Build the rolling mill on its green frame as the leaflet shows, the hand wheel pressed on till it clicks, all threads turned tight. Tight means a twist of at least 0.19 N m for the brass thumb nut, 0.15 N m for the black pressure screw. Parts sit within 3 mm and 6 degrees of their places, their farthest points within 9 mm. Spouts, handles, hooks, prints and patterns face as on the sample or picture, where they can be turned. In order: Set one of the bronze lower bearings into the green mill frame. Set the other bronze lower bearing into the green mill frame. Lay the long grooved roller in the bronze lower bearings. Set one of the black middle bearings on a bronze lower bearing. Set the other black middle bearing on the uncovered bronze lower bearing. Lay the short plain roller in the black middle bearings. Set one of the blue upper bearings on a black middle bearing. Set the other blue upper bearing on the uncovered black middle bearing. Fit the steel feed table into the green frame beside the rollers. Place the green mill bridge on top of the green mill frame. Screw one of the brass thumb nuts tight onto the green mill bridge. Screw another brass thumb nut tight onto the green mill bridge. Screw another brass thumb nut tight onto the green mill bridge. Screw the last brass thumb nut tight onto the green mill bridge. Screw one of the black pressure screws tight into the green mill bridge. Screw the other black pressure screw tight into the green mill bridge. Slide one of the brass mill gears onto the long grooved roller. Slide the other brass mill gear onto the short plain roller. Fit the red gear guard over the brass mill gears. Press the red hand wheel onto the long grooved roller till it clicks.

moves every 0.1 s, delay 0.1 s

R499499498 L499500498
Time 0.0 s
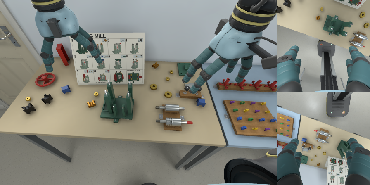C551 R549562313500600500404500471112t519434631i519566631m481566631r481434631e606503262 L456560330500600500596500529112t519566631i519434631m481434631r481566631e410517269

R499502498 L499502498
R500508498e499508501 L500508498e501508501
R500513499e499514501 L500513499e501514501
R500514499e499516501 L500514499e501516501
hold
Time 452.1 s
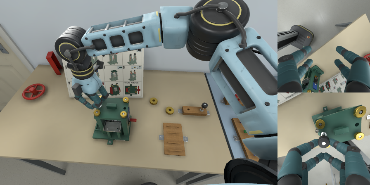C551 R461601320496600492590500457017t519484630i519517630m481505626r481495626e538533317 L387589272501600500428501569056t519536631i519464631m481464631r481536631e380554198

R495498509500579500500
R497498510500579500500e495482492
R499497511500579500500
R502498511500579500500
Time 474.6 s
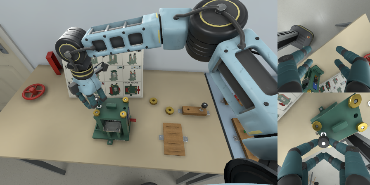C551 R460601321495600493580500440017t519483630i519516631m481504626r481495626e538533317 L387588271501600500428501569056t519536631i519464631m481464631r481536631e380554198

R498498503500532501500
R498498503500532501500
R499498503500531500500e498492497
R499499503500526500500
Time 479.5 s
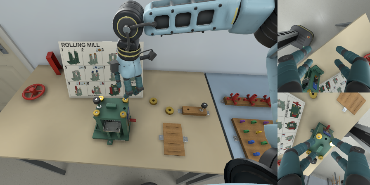C551 R495589328491600496550501414037t519473631i519527631m481527631r481474631e574525316 L387589271501600500428501569056t519536631i519464631m481464631r481536631e380554198

R585500510500489499500
R585505510499489499500
R583511510499489499500
R581519509500489498500
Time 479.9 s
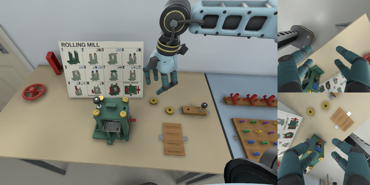C551 R521588332492600495560501420037t519473631i519527631m481527631r481474631e597531307 L387589272501600500428501569056t519536631i519464631m481464631r481536631e380554198

R579528508500489498500
R574538508500489498500
R569547507500489499500
R564555507500489499500
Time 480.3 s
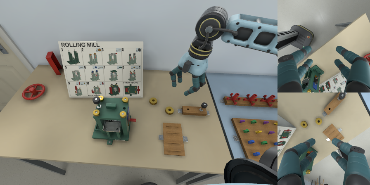C551 R545596336493600494569501428037t519473631i519527631m481527631r481474631e612541295 L387588272501600500428501569056t519536631i519464631m481464631r481536631e379554198

R560559506500489499500
R558562506500489499500
R556562505501490499500
R550557504501491499500
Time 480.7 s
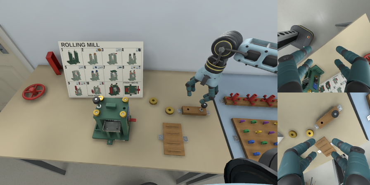C551 R564613339493600493577501436037t519473631i519527631m481527631r481474631e618549286 L387588272501600500428501569056t519536631i519464631m481464631r481536631e379554198

R542547503501492499500
R528531502
R516517501
hold
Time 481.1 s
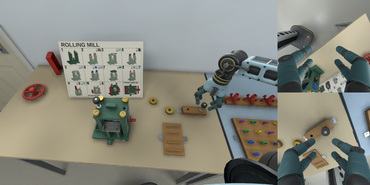C551 R578629341494600492583501444037t519473631i519527631m481527631r481474631e620552283 L387588272501600500428501569056t519536631i519464631m481464631r481536631e379554198

hold
hold
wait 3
R499499499
hold
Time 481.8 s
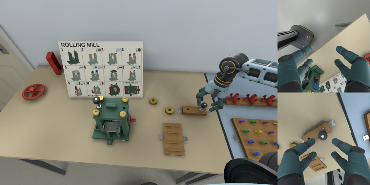C551 R580631341495600493583500444037t519473631i519527631m481527631r481474631e620552282 L387588272501600500428501569056t519536631i519464631m481464631r481536631e379554198

hold
R499500499
hold
hold
hold
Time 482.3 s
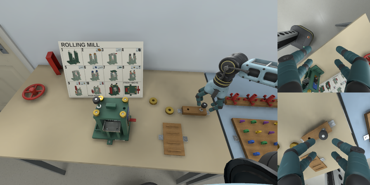C551 R579631341495600493583500444037t519473631i519527631m481527631r481474631e620552283 L387588272501600500428501569056t519536631i519464631m481464631r481536631e379554198

R501509500500499500500
R501518500
R501523500
R500522500
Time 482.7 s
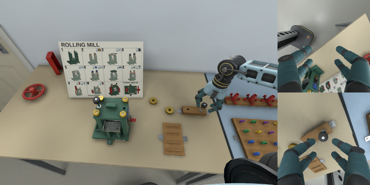C551 R579634341495600493583500445037t519473631i519527631m481527631r481474631e619552284 L387588272501600500428501569056t519536631i519464631m481464631r481536631e379554198

R500515500
R500508499t500506500i500494500m500495500r500505500
Rt500512500i500488500m500488500r500511500
Rr500511500
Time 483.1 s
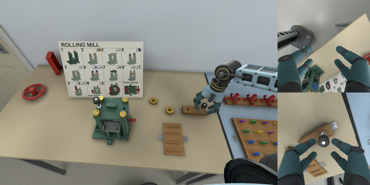C551 R579639341495600493584500445032t519476631i519524631m481525631r481476631e618552286 L387588272501600500428501569056t519536631i519464631m481464631r481536631e379554198

Rt500504499i500493498m500494499r500506499
Rt500508496i500486494m500489495r500511495
Rt500514494i500478490m500482492r500518492
Rt500515494i500478490m500482492r500518492
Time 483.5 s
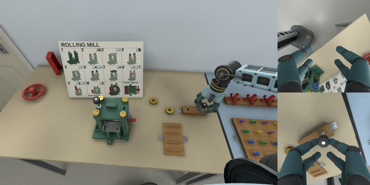C551 R579639341495600493584500445020t519482631i519518631m481512629r481488628e618553286 L387588272501600500428501569056t519536631i519464631m481464631r481536631e379554198

Rt500516494i500476490m500486494r500514494
Rt500516494r500510496
hold
Ri500476489m500490495
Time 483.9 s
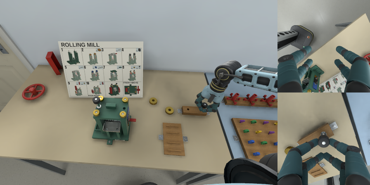C551 R579639341495600493584500445019t519483630i519518631m481506626r481494626e618553286 L387588272501600500428501569056t519536631i519464631m481464631r481536631e379554198

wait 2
R500491499
R500483499
R499471499500498500500
R497463498500495500500
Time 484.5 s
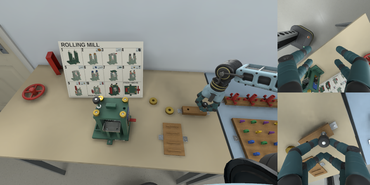C551 R579637341495600493584500445019t519483630i519518631m481506627r481494627e619552285 L387588272501600500428501569056t519536631i519464631m481464631r481536631e379554198

R489455498502482500500
R479451496503468500500
R472450495503457501500
R468450494503451501500
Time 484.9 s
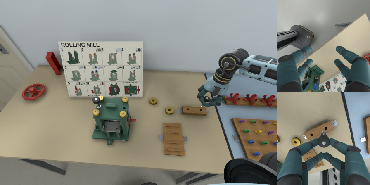C551 R576624341496600494591501459019t519483630i519518631m481506627r481494627e620552282 L387588272501600500428501569056t519536631i519464631m481464631r481536631e379554198

R467450494503449501500
R467451494503449501500
R467451494503449501500
R468452493503449501500
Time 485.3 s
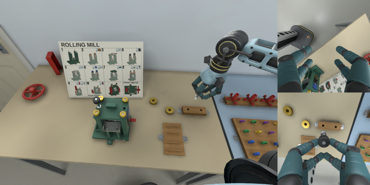C551 R566609339498600496599503512019t519483630i519518631m481506627r481494627e619549285 L387588272501600500428501569056t519536631i519464631m481464631r481536631e379554198

R467453493503448501500e489483517
R465456493503448501500
R460465493503448500500
R454476492503449499500
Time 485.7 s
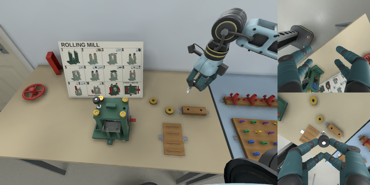C551 R555594337498600499577502564019t519483630i519518631m481506627r481494627e616545290 L387588272501600500428501569056t519536631i519464631m481464631r481536631e379554198

R448487492502449499500
R445495491502449499500
R443498490502448499500e463482533
R442500490502448498500
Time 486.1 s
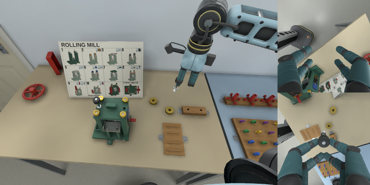C551 R540588335500600501531499595019t519483630i519518631m481506627r481494627e608539300 L387589272501600500428501569056t519536631i519464631m481464631r481536631e379554198

R442500490502449498500
R442500490502449498500
R442500490501449498500
R442500490501449498500e449491524
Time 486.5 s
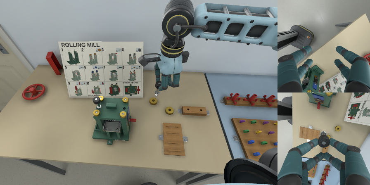C551 R522588332502600504475497597019t519483630i519518631m481506627r481494627e594534310 L387589272501600500428501569056t519536631i519464631m481464631r481536631e380554198

R442501490501449497500e447492521
R443501490501449497500e446494518
R444506491501450497500e446499515
R449513491501453497500
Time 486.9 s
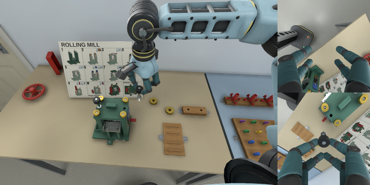C551 R503588329503600506427498568018t519483630i519518631m481506627r481494627e578531317 L387589272501600500428501569056t519536631i519464631m481464631r481536631e380554198

R463519494501466498500
R479521496501480500500
R492516498
hold
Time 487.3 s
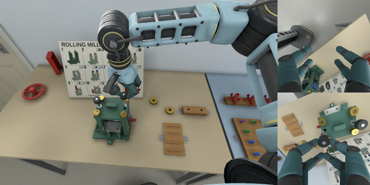C551 R490593327504600508405501532018t519483630i519518631m481506627r481494627e565533320 L387589272501600500428501569056t519536631i519464631m481464631r481536631e380554198

hold
hold
Ri500475488r500510495
hold
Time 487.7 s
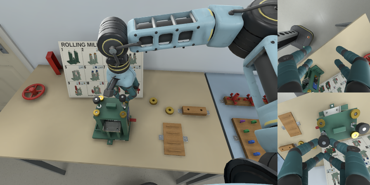C551 R489595327503600508405500530018t519483630i519518631m481506627r481494627e564534320 L387588272501600500428501569056t519536631i519464631m481464631r481536631e380554198

hold
hold
R503500499
R503500499
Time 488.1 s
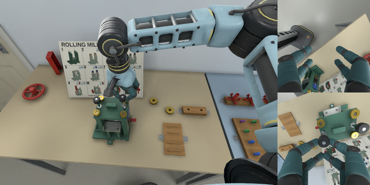C551 R489595327503600508405500530018t519483630i519518631m481506627r481494627e564534320 L387588272501600500428501569056t519536631i519464631m481464631r481536631e380554198

R503499500
hold
hold
R502499499
hold
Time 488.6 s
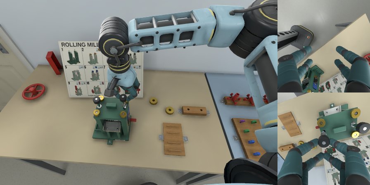C551 R489595327503600508405500530018t519483630i519518631m481506627r481494627e564534320 L387588272501600500428501569056t519536631i519464631m481464631r481536631e380554198

hold
R501500499
R501502500
R501504500500499501500
R501505500499499501500
R501506500
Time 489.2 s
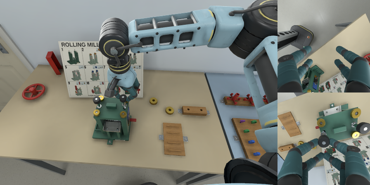C551 R489596327502600508405500530018t519483630i519518631m481506627r481494627e564534320 L387588272501600500428501569056t519536631i519464631m481464631r481536631e380554198

R501506500499500501500
R501506499
R502507499
R502499499
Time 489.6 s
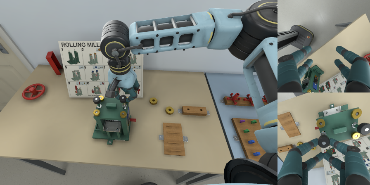C551 R489597328501600507404499529018t519483630i519518631m481506627r481494627e565535321 L387588272501600500428501569056t519536631i519464631m481464631r481536631e380554198

hold
hold
hold
hold
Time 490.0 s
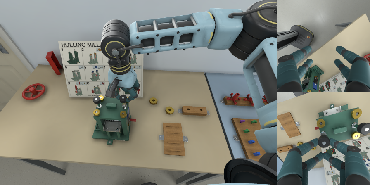C551 R489597328501600507404499530018t519483630i519518631m481506627r481494627e565535320 L387588272501600500428501569056t519536631i519464631m481464631r481536631e380554198

hold
R501495499501500501500
R501492499501501501500
R501491499
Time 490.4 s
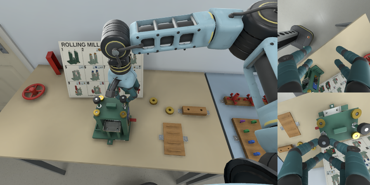C551 R489596327501600508404499530018t519483630i519518631m481506627r481494627e565535320 L387588272501600500428501569056t519536631i519464631m481464631r481536631e380554198

hold
hold
hold
hold
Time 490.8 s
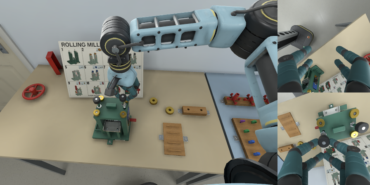C551 R489595327501600508405498530018t519483630i519518631m481506627r481494627e565535320 L387588272501600500428501569056t519536631i519464631m481464631r481536631e380554198

hold
R502501500
R502502500
R502504500
R501505501500499500500
R501507500
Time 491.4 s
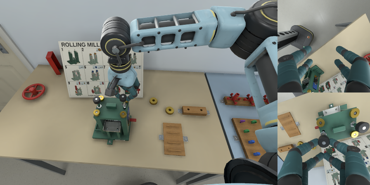C551 R489595328501600508405498530018t519483630i519518631m481506627r481494627e565535320 L387588272501600500428501569056t519536631i519464631m481464631r481536631e380554198

R501507500
R502507499
R502507499
R502499499
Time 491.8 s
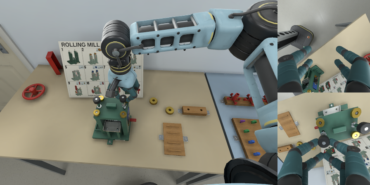C551 R489597328501600508404498529018t519483630i519518631m481506627r481494627e565536321 L387588272501600500428501569056t519536631i519464631m481464631r481536631e380554198

hold
R501499501
hold
hold
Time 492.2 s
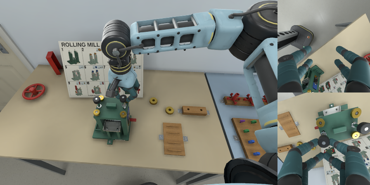C551 R489597328501600508404498530018t519483630i519518630m481506627r481494627e565536321 L387588272501600500428501569056t519536631i519464631m481464631r481536631e380554198

hold
R502495498
R502491497500501500500
hold
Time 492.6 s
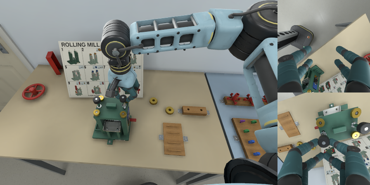C551 R489597328501600508404498529018t519483630i519517630m481506627r481494627e565536321 L387588272501600500428501569056t519536631i519464631m481464631r481536631e380554198

hold
R501497498
R501498499
hold
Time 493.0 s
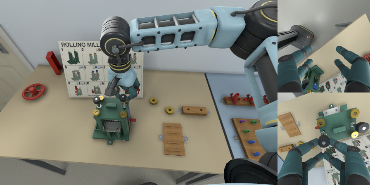C551 R489595327501600508405499530018t519483630i519517630m481506627r481494627e565535320 L387588272501600500428501569056t519536631i519464631m481464631r481536631e380554198

hold
hold
R502501499
R501502499499500500500
R501504499
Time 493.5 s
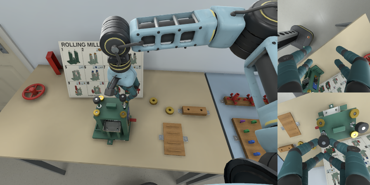C551 R489595327501600508405499530018t519483630i519517630m481506627r481494627e565535320 L387588272501600500428501569056t519536631i519464631m481464631r481536631e380554198

R501505500499499499500
R501507500
R501507499
R501507499
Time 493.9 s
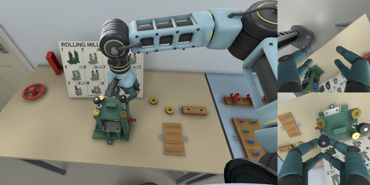C551 R489597327502600507404500530018t519483630i519517630m481506627r481494627e565536321 L387588272501600500428501569056t519536631i519464631m481464631r481536631e380554198

R501507499t500515495i501475488
R502506499
R502505499
hold
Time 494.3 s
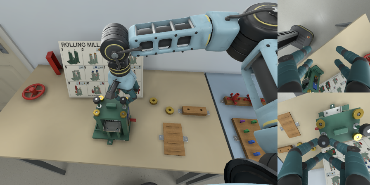C551 R489599327502600507404500530018t519483631i519517630m481506627r481494627e564537321 L387588272501600500428501569056t519536631i519464631m481464631r481536631e380554198

R501501499
hold
hold
hold
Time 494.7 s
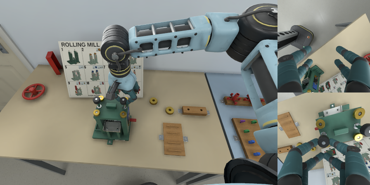C551 R489600327502600507404500530018t519483631i519517630m481506627r481494627e564537321 L387588271501600500428501569056t519536631i519464631m481464631r481536631e380554198

hold
R501498497
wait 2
R504498496500524501500t500519492i501470484m500485491r500515491
R507498494500548501500t500529484i501457470m500472479r500528479
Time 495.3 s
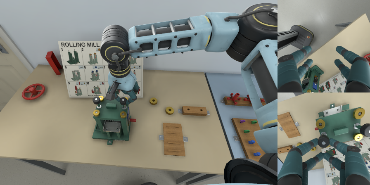C551 R489600327502600507405500531018t519483631i519517630m481506627r481494627e564537320 L387588271501600500428501569056t519536631i519464631m481464631r481536631e380554198

R509498491500567500500t500534479i500452461m500466471r500533471e500494499
R508498489500574500500t500535478i500451459m500466470r500534470e499494499
R506498487499577500500m500466470e498491498
R504498486499578500500
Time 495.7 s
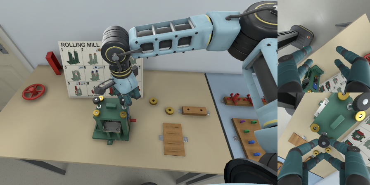C551 R491600325506600504445500584017t518484630i519517630m481505626r481495626e564536320 L387588271501600500428501569056t519536631i519464631m481464631r481536631e380554198

R501498486499579500500t500534479
R499498486500579500500
R496498486500579500500
R494498487500579500500
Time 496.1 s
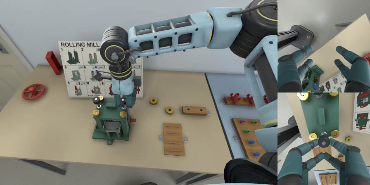C551 R492600321507600498527500596017t518484630i519517630m481505626r481495626e564534320 L387588271501600500428501569056t519536631i519464631m481464631r481536631e380554198

R492498489500579501500e497492498
R490498491500579501500e497491498
R489498493500579501500e496489497
R488498496499579501500e496489497
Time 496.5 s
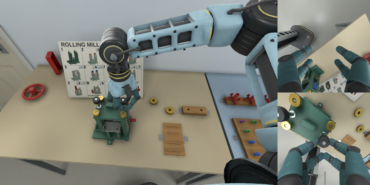C551 R489600318503600494591500542017t518484630i519517630m481505626r481495626e563532319 L387588271501600500428501569056t519536631i519464631m481464631r481536631e380554198

R488498499499579501500
R488498501500578501500
R489498504500578500500
R491498506500578500500
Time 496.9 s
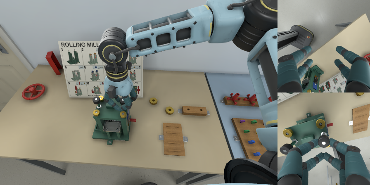C551 R485600318497600493591500459017t518484630i519517630m481505626r481495626e562528318 L387588271501600500428501569056t519536631i519464631m481464631r481536631e380554198

R493498508500578500500e494484494
R495498509500578500500
R498498510500578500500
R500498510500578500500
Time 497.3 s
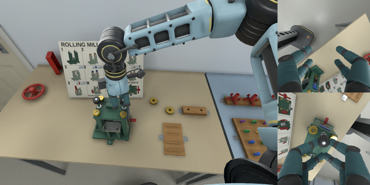C551 R483600321493600497529499404017t518484630i519517630m481505626r481495626e560524317 L387588271501600500428501569056t519536631i519464631m481464631r481536631e380554198

R503498510500579500500
R505498509500579500500
R508498508500579500500e491479489
R509498506501575500500t500527486i500459472m500472479r500527479
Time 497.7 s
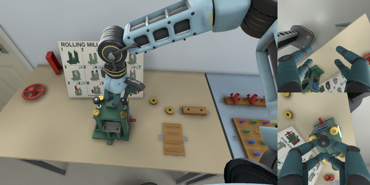C551 R483600325494600503447499415017t518483630i519517630m481505626r481495626e558519314 L387588271501600500428501569056t519536631i519464631m481464631r481536631e380554198

R508498503501555500500t500510496i500484493m500490494r500510494
R505498501t500499500i500501500m500501500r500499500
R503498499500514500500t500497500i500503500m500503500r500497500
Rt500496500i500505500m500504500r500496500
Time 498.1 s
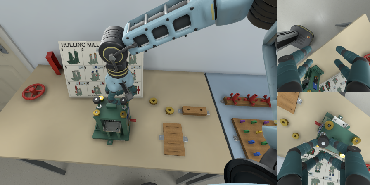C551 R485600327496600507410500457021t518481631i519518631m481507627r481494627e557513311 L387588271501600500428501569056t519536631i519464631m481464631r481536631e380554198

Rt501494500i500508500m500512502r500488502
Rt501494500i500505501m500513504r500486504
Rt500498500m500512503r500487503
R501500500500496500500m500508502r500492502
